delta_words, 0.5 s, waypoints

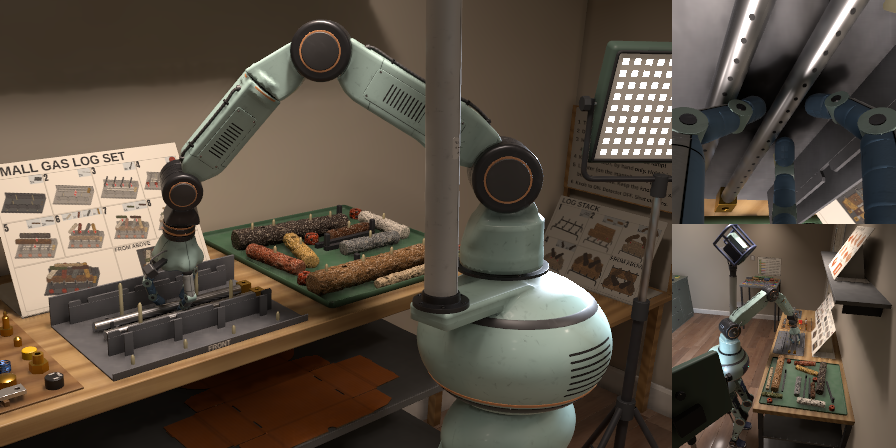R -293 613 1436, -10 97 20, -60 -22 77, 38, tips 0 -25 146, 24 14 147, -24 14 147. Base. Camera 636, 1 30 95, 100 -3 0

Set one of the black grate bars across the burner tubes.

R right 1 up 16 away 1 open 1t500495502i499499500m501499500 B500500500
